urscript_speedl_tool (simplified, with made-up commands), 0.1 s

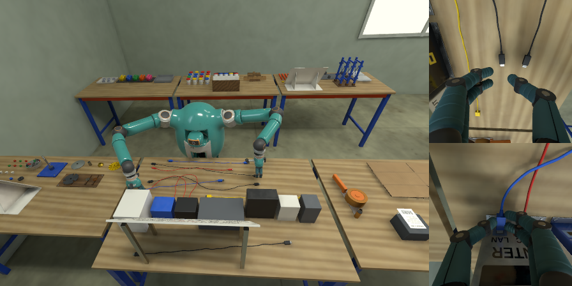R -534 1054 795, 1 99 -13, 100 -1 4, 10, tips 0 -13 145, 12 15 146, -12 13 146. L 243 989 899, 6 100 -3, 9 2 100, 24, tips 0 21 145, 12 -20 147, -12 -20 147. Base. Camera 1966, -3 63 78, 100 4 0

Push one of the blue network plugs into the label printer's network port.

right: speedl(in_tool([0.000, 0.000, 0.000, 0.00, 0.00, 0.00]), a=5)
right: rq_move(255)
right: set_thumb([0.000, 0.055, -0.030])
right: set_index([0.000, -0.043, -0.026])
right: set_middle([0.000, -0.038, -0.026])
left: speedl(in_tool([0.000, 0.000, 0.000, 0.00, 0.00, 0.00]), a=5)
left: rq_move(205)
left: set_thumb([0.000, 0.000, 0.000])
left: set_index([0.000, 0.000, 0.000])
left: set_middle([0.000, 0.000, 0.000])
set_base([0.000, 0.000, 0.00])
